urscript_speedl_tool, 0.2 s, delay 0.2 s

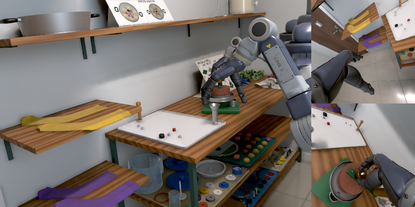R 360 374 1738, 0 100 -1, -100 0 6, 24, tips 14 27 124, 24 65 125, 6 66 125, -10 40 61, -21 40 55. L 197 259 886, 0 100 0, 94 0 -35, 96, tips 15 12 123, 21 -106 124, 4 -106 125, -13 -107 122, -28 -104 102. Base. Camera 567, -3 27 96, 100 9 0

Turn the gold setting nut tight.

speedl(in_tool([-0.002, 0.002, 0.000, 0.01, 0.00, 1.84]), a=5) # right
rq_move(231) # right
set_thumb([0.000, 0.000, 0.000]) # right
set_index([0.000, 0.000, 0.000]) # right
set_middle([0.000, 0.000, 0.000]) # right
set_ring([0.000, 0.002, -0.007]) # right
set_little([-0.002, 0.000, -0.005]) # right
speedl(in_tool([0.000, 0.000, 0.000, 0.00, 0.00, 0.00]), a=5) # left
rq_move(0) # left
set_thumb([0.000, 0.000, 0.000]) # left
set_index([0.000, 0.000, 0.000]) # left
set_middle([0.000, 0.000, 0.000]) # left
set_ring([0.000, 0.000, 0.000]) # left
set_little([0.000, 0.000, 0.000]) # left
set_base([0.000, 0.000, 0.00])
